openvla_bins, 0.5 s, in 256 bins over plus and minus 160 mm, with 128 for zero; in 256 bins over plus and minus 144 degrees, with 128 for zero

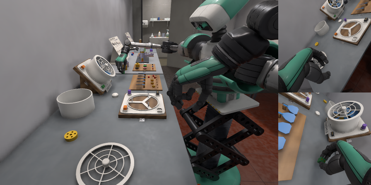R -131 -174 1128, 0 91 42, -46 38 -80, 11, tips 15 33 124, 23 59 126, 6 59 125, -10 40 59, -21 40 54. L 127 32 364, 2 90 44, 87 20 -44, 24, tips 15 -27 124, 24 -67 125, 6 -66 125, -10 -41 66, -21 -39 60. Camera 1237, -1 -90 -43

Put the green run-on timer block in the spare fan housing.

129 124 125 128 128 128 0 127 122 131 128 130 129 129 131 130 127 129 126 128 129 126 128 128 128 128 128 128 65 128 128 128 128 128 128 128 128 128 128 128 128 128 128 128
